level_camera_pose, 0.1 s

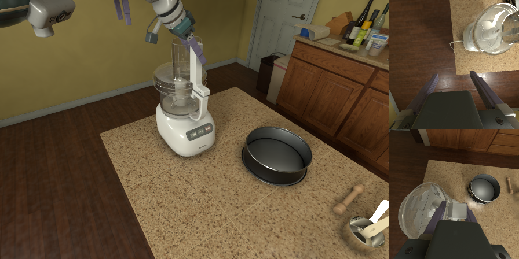R 14 251 632, 46 83 31, 56 0 -83, 40. L -246 184 803, 0 100 0, 55 0 -84, 80. Camera 629, 1 66 75, 100 -1 0
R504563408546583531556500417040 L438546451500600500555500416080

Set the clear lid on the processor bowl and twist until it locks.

R503562407547583529553500415032
